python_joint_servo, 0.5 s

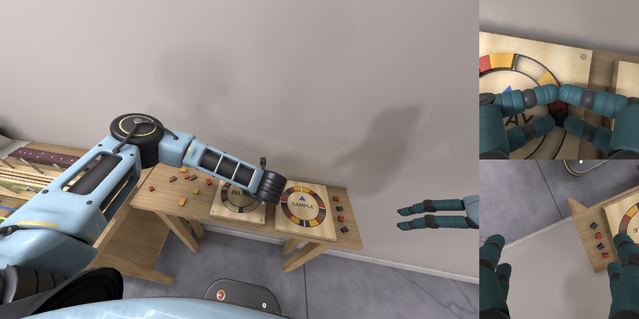R joints 107 103 -85 135 103 -108 -31, 294 -373 208, 0 1 -100, 42 91 1, 112, tips 19 -66 131, 19 66 131, -19 66 131, -19 -66 131. L joints 88 12 -109 106 -129 82 22, 459 -4 31, 52 9 -85, 16 -99 0, 0, tips 19 7 108, 19 -7 108, -19 -12 109, -19 13 109. Torso joints 728. Base. Camera 130 12 546, 65 12 -75, 17 -98 0
right.servo_j([1.872, 1.794, -1.484, 2.354, 1.800, -1.880, -0.546])
right.gripper.move(0.112)
right.move_thumb(0.019, -0.066, 0.131)
right.move_index(0.019, 0.066, 0.131)
right.move_middle(-0.019, 0.066, 0.131)
right.move_ring(-0.019, -0.066, 0.131)
left.servo_j([1.537, 0.209, -1.909, 1.855, -2.249, 1.435, 0.386])
left.gripper.move(0.000)
left.move_thumb(0.019, 0.007, 0.108)
left.move_index(0.019, -0.007, 0.108)
left.move_middle(-0.019, -0.012, 0.109)
left.move_ring(-0.019, 0.013, 0.109)
torso.move(0.728)
base.move(0.000, 0.000, 0.000)

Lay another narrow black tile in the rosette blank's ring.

right.servo_j([1.872, 1.795, -1.485, 2.353, 1.800, -1.880, -0.547])
left.servo_j([1.525, 0.196, -1.909, 1.828, -2.247, 1.445, 0.407])
left.move_thumb(0.019, 0.006, 0.108)
left.move_middle(-0.019, -0.009, 0.108)
left.move_ring(-0.019, 0.011, 0.108)
